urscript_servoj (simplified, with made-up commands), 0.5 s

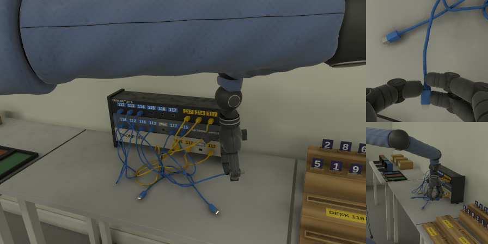R joints 97 72 -116 109 -70 -9 107, 636 -564 84, 6 -5 -100, 95 31 4, 5, tips 0 -17 158, 15 7 160, -15 14 160. Torso joints 719. Base. Camera -197 -680 624, 87 29 -39, 30 -95 -4
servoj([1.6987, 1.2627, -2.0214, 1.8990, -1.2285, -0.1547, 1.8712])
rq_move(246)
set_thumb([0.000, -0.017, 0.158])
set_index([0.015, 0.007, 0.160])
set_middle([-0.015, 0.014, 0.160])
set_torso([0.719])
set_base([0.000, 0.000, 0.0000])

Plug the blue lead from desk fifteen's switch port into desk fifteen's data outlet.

servoj([1.7886, 1.2421, -1.9851, 2.0796, -1.3058, -0.1145, 1.7679])
rq_move(255)
set_thumb([0.000, 0.004, 0.144])
set_index([0.015, -0.010, 0.149])
set_middle([-0.015, -0.005, 0.149])
set_base([0.000, 0.000, 0.0002])
